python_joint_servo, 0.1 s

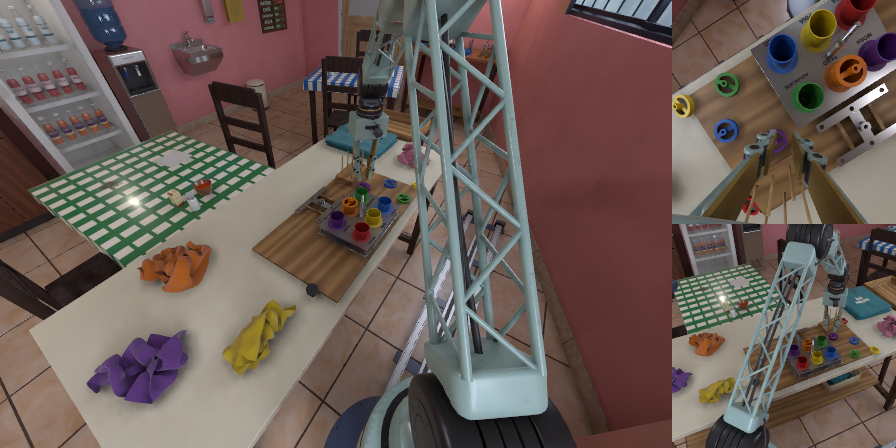R joints 18 44 88 1 49 -12, 845 -263 107, -2 2 -100, 11 99 1, 30. Torso joints 67. Base. Head -22 44. Camera 56 179 700, 66 -27 -70, -38 -93 0
arm.servo_j([0.315, 0.774, 1.534, 0.011, 0.857, -0.210])
arm.gripper.move(0.030)
torso.move(0.067)
base.move(0.000, 0.000, 0.000)
head.move(-0.386, 0.776)

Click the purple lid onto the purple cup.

arm.servo_j([0.325, 0.814, 1.499, 0.002, 0.827, -0.215])
head.move(-0.384, 0.777)
